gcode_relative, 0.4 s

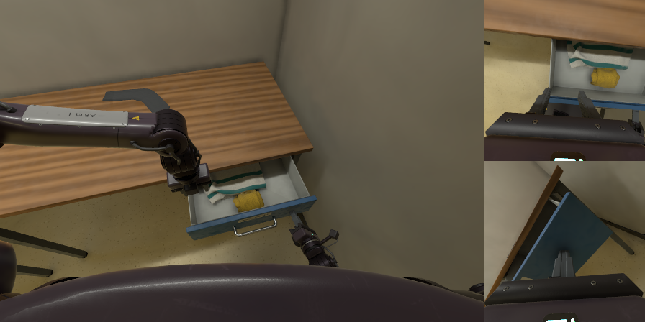R 385 -200 717, 92 25 -31, -6 -68 -73, 0. L 402 147 896, 9 2 -100, 26 -96 0, 55. Base. Head 0 56. Camera 124 -1 1476, 56 0 -83, 0 -100 0

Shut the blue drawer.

T1 G91 G1 X78.0 Y21.9 Z0.2
